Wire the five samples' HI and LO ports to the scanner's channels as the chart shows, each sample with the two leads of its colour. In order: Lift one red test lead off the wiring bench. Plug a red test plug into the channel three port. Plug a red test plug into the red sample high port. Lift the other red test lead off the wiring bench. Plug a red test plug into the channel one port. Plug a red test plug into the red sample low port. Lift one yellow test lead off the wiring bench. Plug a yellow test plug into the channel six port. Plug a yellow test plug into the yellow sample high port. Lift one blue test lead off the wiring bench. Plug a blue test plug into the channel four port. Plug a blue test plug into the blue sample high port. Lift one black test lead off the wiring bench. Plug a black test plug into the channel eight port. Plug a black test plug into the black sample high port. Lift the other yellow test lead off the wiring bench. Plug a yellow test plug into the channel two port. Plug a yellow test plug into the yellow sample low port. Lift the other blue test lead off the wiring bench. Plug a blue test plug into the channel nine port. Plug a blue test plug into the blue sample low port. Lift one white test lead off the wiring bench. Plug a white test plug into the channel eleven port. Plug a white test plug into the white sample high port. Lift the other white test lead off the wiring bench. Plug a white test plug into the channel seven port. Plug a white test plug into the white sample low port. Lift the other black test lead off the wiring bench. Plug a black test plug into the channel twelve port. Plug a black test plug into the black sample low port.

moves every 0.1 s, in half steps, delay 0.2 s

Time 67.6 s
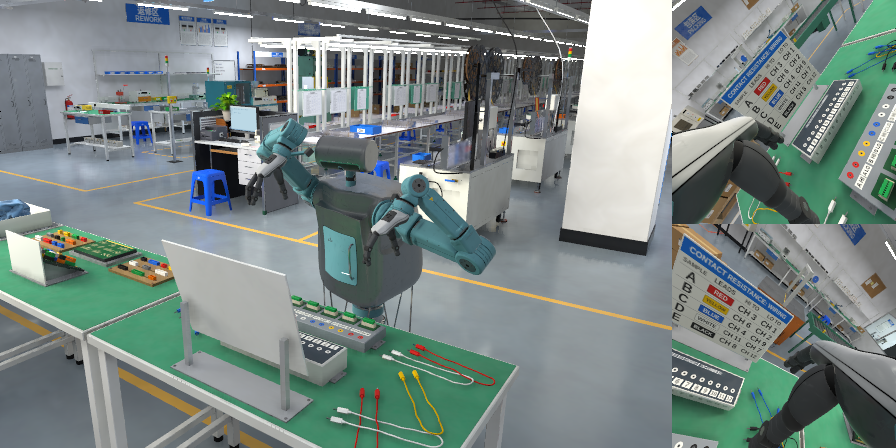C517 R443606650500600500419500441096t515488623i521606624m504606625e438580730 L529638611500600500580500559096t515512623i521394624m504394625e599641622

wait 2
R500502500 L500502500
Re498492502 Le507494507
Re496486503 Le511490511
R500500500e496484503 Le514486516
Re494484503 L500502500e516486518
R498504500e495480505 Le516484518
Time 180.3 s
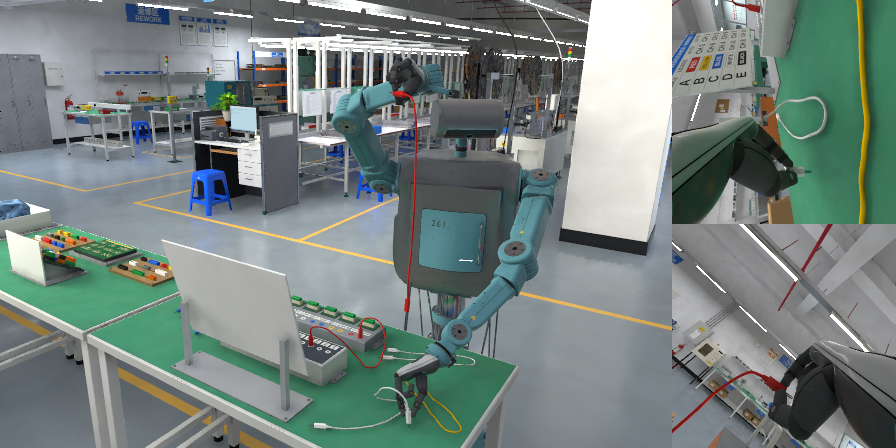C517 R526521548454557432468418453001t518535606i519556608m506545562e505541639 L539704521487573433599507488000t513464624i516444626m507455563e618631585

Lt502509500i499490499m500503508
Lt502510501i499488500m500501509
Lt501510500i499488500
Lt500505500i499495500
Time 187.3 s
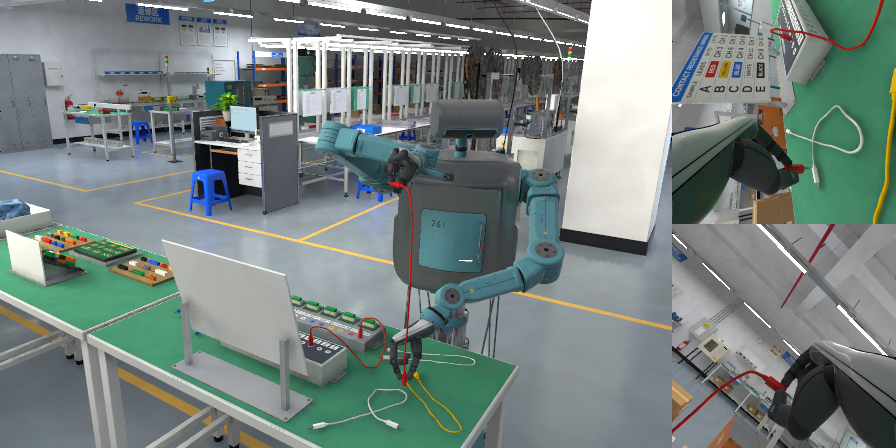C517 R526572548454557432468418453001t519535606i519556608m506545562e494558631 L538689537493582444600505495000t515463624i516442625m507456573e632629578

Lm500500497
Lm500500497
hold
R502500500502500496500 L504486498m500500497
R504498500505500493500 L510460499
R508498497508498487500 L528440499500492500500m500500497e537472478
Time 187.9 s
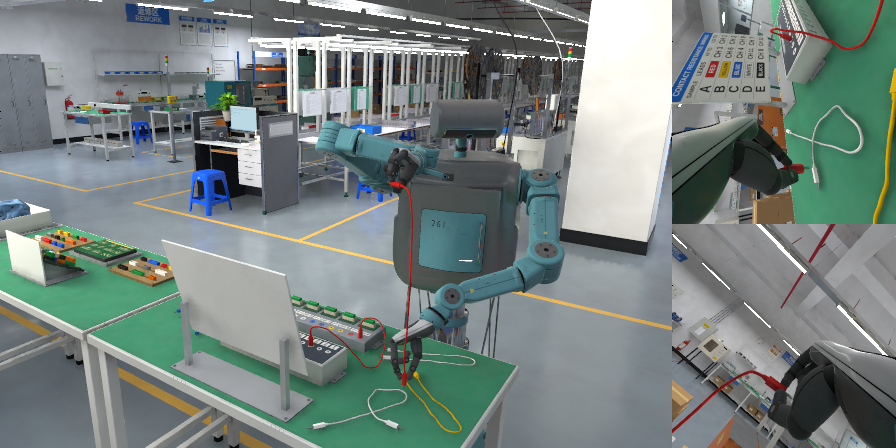C517 R526572548454557432468418453001t519535606i519556608m506545562e494558631 L538689537493582444600505495000t515463624i516442625m507456568e632629578

R515498496510498483500 L550434500500480500500
R523498495510496481500 L571438499500474500500m500499497
R531498492510496481500 L583448498500474500500
R537500490510498481500 L591458497500476498500
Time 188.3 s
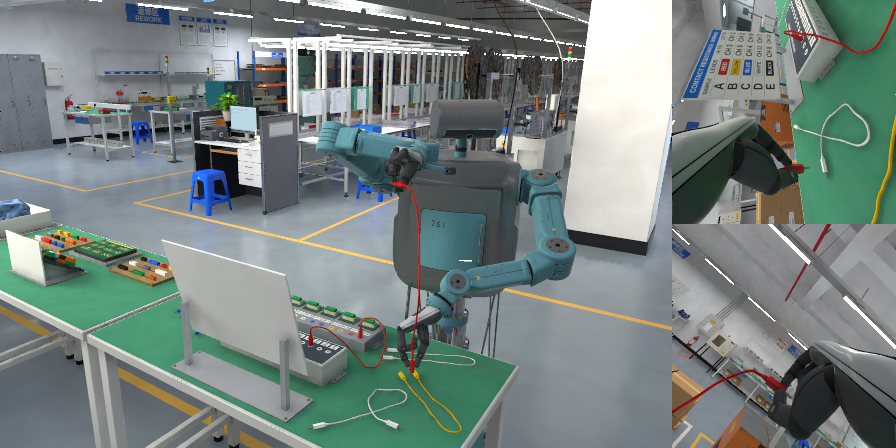C517 R528572547460565435461424448001t519535606i519556608m506545562e494558631 L544678537497582443600505502000t515463624i516442625m507456565e640625575

R540500489510498483500 L595466497500476498500
R542500489510496483500 L595470497498476498500
R541500491510496481500e528494485 L595472497498476498500e574484505
R539500491510498481500 L597474498500476500500
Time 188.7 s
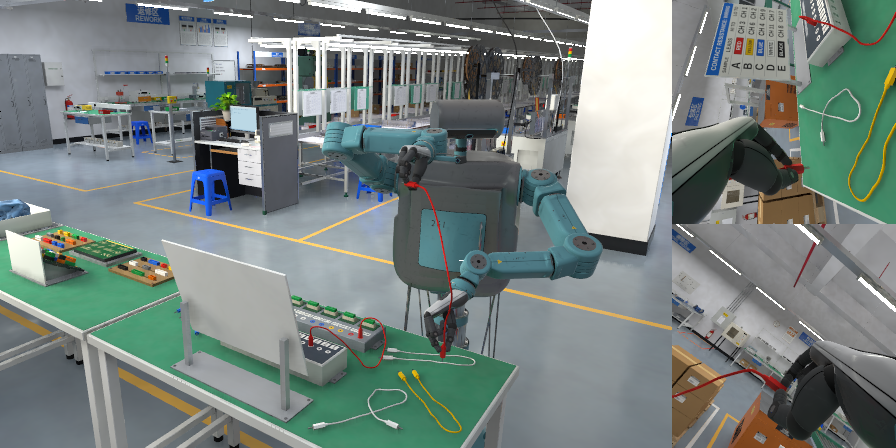C517 R534572546469573439454433443001t519535606i519556608m506545562e499558628 L560669537505582443598505517000t515463624i516442625m507455563e655624574

R535498490510498481500 L597474498500476500500
R531500492510496481500 L593478497500472498500
R523500493510496481500 L585478496500468498500
R513500495510496483500 L565484498500470498500
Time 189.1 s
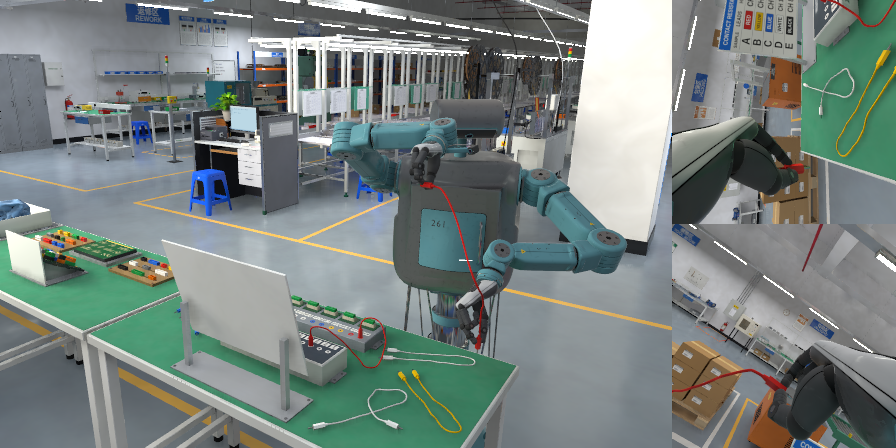C517 R543572544480581445447444437001t519535606i519556608m506545562e504558624 L581663536515582445594506534000t515463624i516442625m507455563e671621576

R506498497508498487500 L536492498498476498500
R502500498505500493500 L514498500498484498500
L502500500500492500500
hold
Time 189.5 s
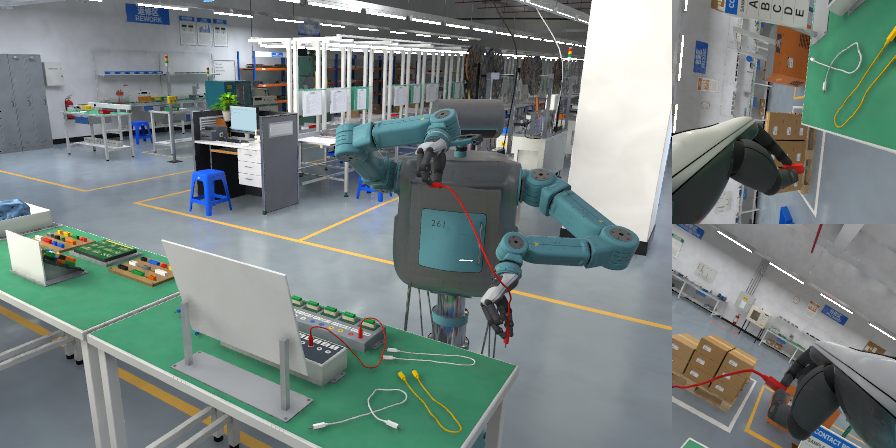C517 R548572543493587451441457431001t519535606i519556608m506545562e506559623 L598659536528581449584505554000t515463624i516442625m507455563e678620578

hold
hold
hold
hold
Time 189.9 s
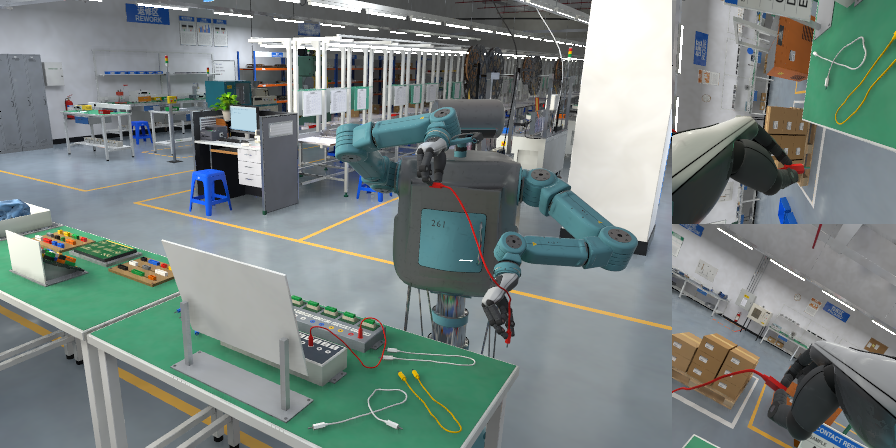C517 R548573543494588452441458431001t519535606i519556608m506545562e506559623 L598659536529582450582506557000t515463624i516442625m507455563e677620578

hold
B498496498
B494489495
R496498503 B490479491
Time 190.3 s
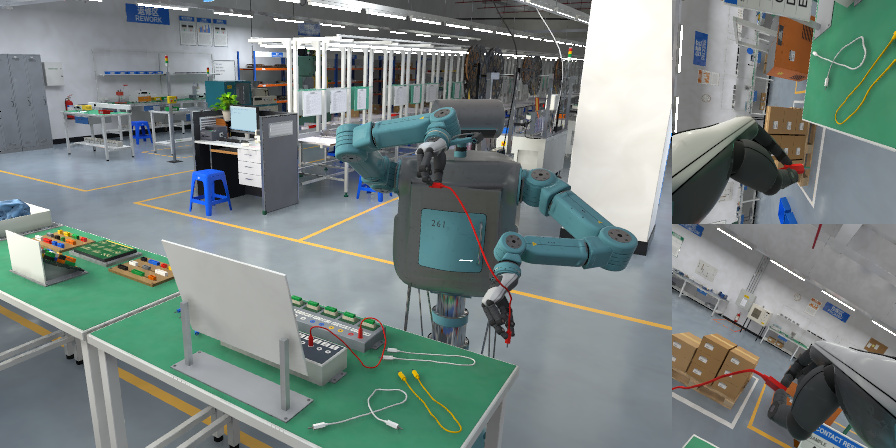C517 R548573543494588452441458431001t519535606i519556608m506545562e506559623 L598659536529581450582505557000t515463624i516442625m507455563e677620578

B485470486
B481462482
Rt501517490 B477456479
B474450477
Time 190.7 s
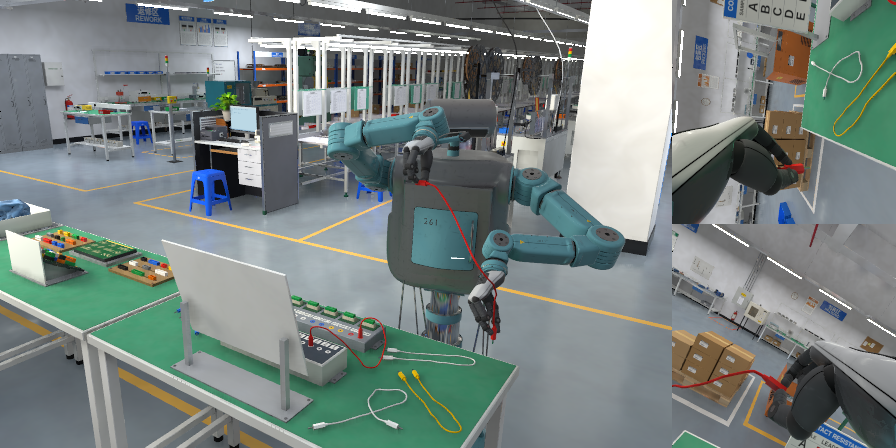C517 R539572550493588452439458433001t519535606i519556608m506545562e498559632 L588659542528582449583505555000t515463624i516442625m507455563e668620582

B471446475
B470443473
B469441472
B469441473
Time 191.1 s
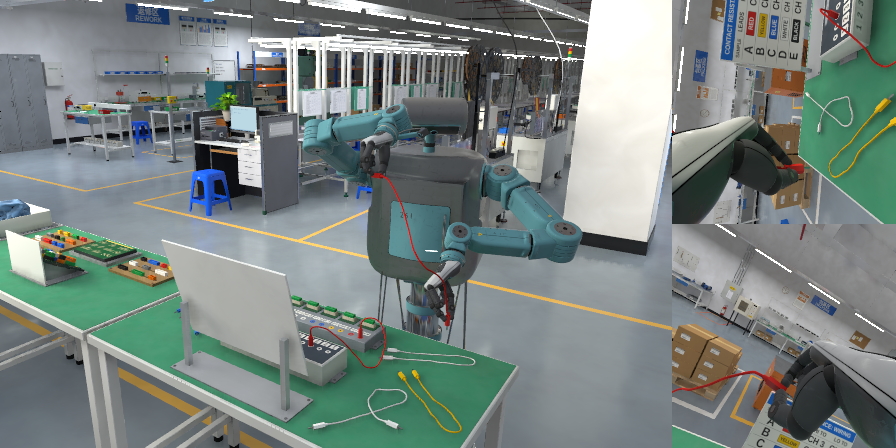C517 R514572573490588453434458437001t519535606i519556608m506545562e479559657 L563659561524582447587505549000t515463624i516442625m507455563e645620595

B470443473
B472446474
B474450476
B476455479
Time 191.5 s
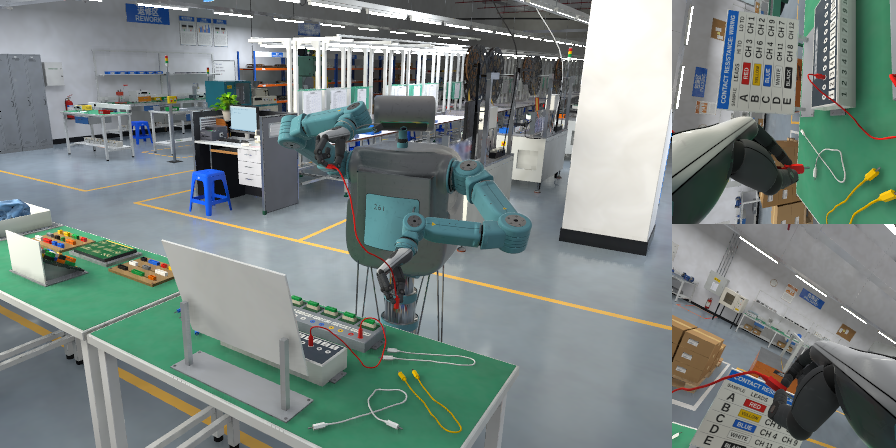C517 R485572602486588454429458443001t519535606i519556608m506545562e459559688 L533659586520581445591505541000t515463624i516442625m507455563e619620613

B480461482
B485469486
B489478490
B493488494
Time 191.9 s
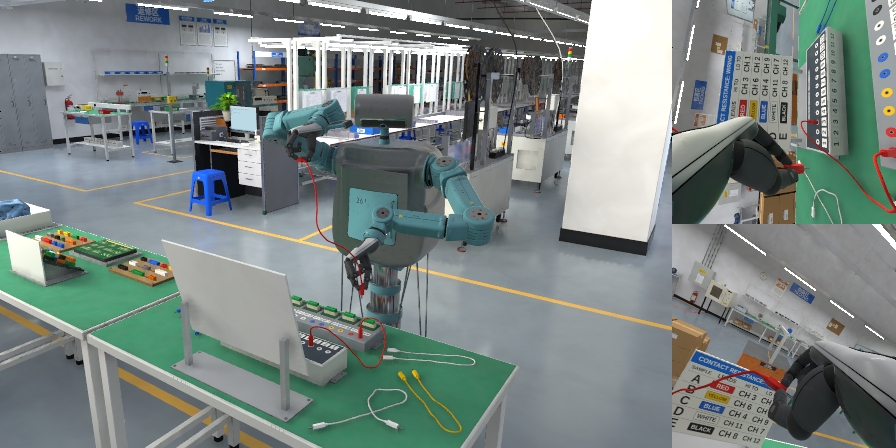C517 R465572627483587455426458448001t519535606i519556608m506545562e445559714 L512659608516581444593505535000t515463624i516442625m507455563e599620629

hold
hold
hold
hold
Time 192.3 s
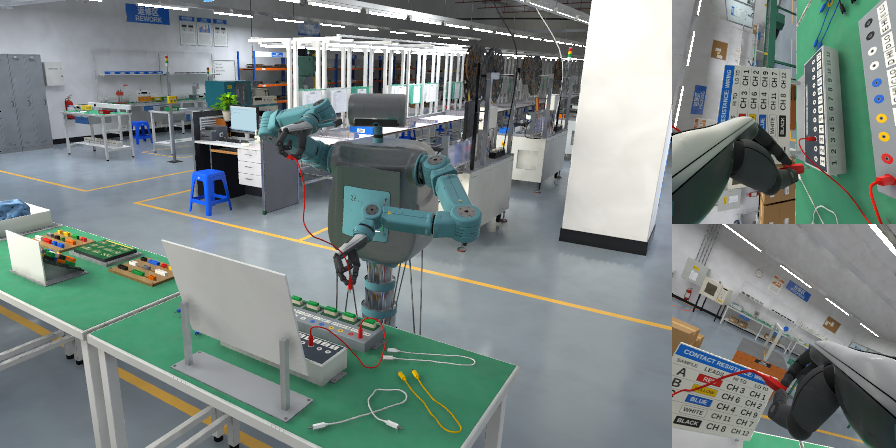C517 R460572635482587455425458449001t519535606i519556608m506545562e441559723 L506659615515581444594505533000t515463624i516442625m507455563e593620634

hold
hold
hold
hold
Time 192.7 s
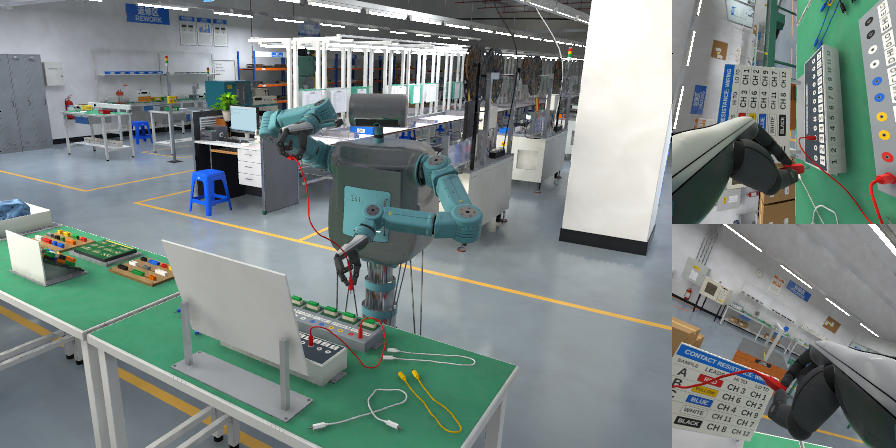C517 R460572634482588455425458449001t519535606i519556608m506545562e441559722 L506659614515581444594505533000t515463624i516442625m507455563e593620633

hold
hold
hold
hold
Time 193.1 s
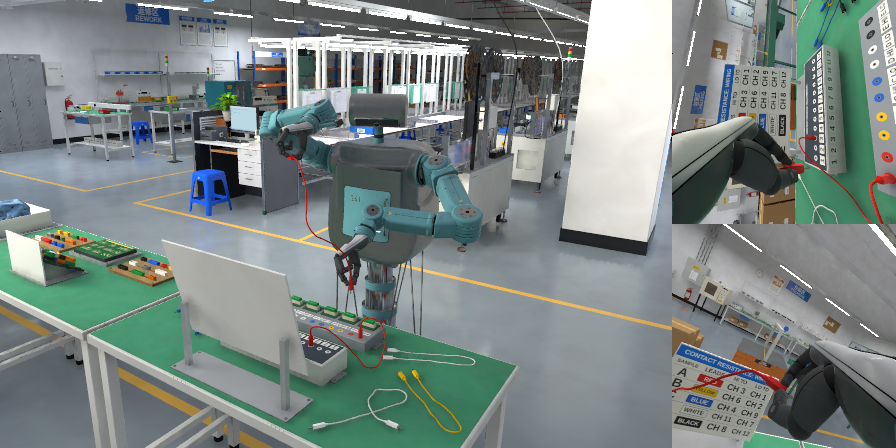C517 R460572634482588455425458449001t519535606i519556608m506545562e441559722 L506659614515581444594505533000t515463624i516442625m507455563e593620634

R498504498503498490500 L485504478
R495512495504498480500 L467506454
R488530486507498473500 L454510434
R482550480508496467500 L447512425
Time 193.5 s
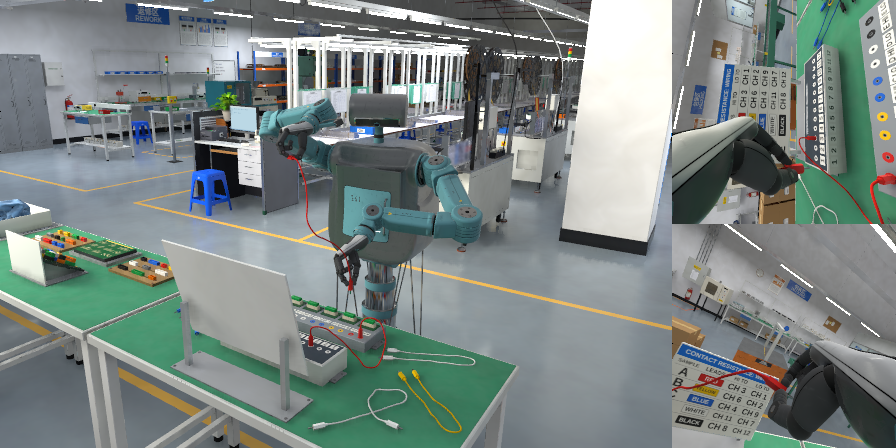C517 R460573634484588456424460448001t519535606i519556608m506545562e440559722 L506659613515581444594505533000t515463624i516442625m507455563e593620634

R479566473508494467500 L447516421
R478578469508496467500 L449522421
R476588467508496467500 L457536424498502500500e449500504
R476590465508496467500 L468552432
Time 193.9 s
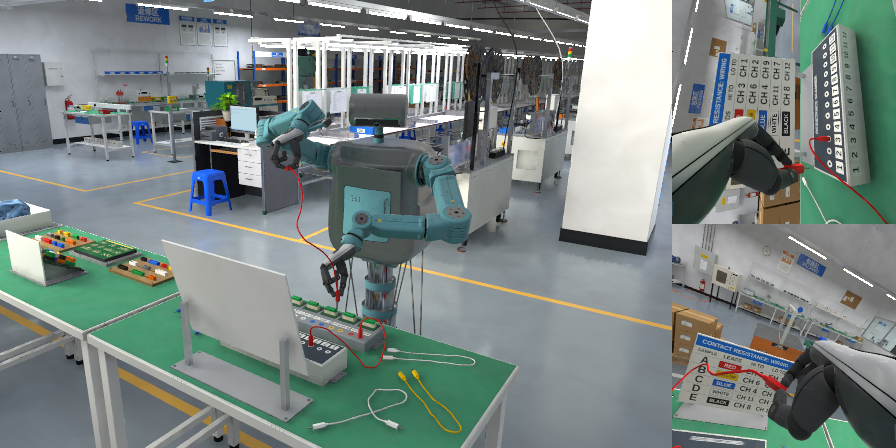C517 R458582630505592461419481445001t519535606i519556608m506545562e437567721 L495662598516582444594505534000t515463624i516442625m507455563e583621633

R476588467508496467500e489552491 L488570452
R478582469508496465500 L505584474
R481568474508496465500 L512576487
R484552480508496469500 L507556493
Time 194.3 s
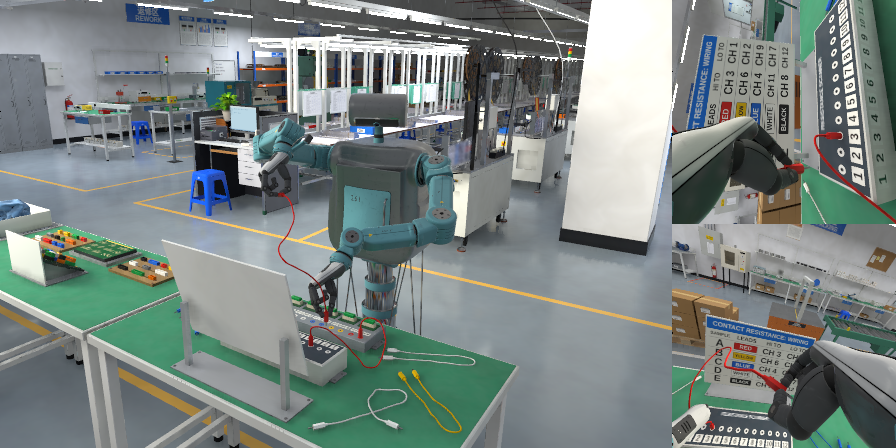C517 R454601623529590468419505442001t519535606i519556608m506545562e434579719 L489672584516581444594504533000t515463624i516442625m507455563e574623635

R489532489505498474500 L502530496
R495516495504498480500
L500500500
R500500498
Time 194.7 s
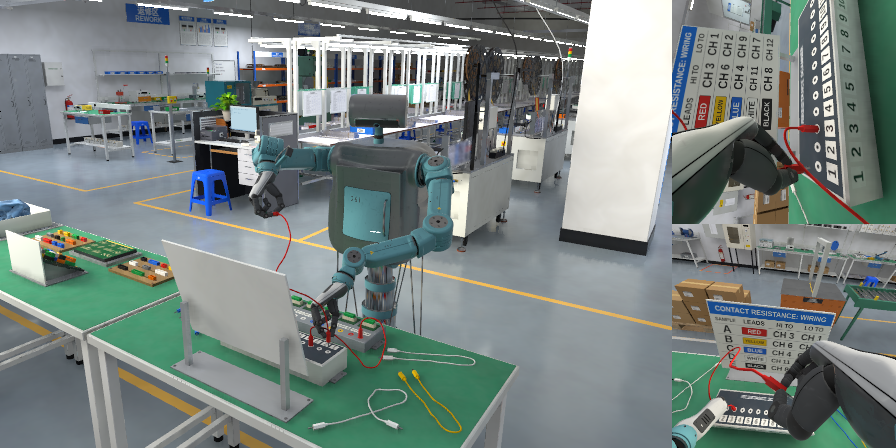C517 R451612619549583474424527441001t519535606i519556608m506545562e434587717 L490685582516581444594505533000t515463624i516442625m507455563e573628637

hold
hold
hold
hold
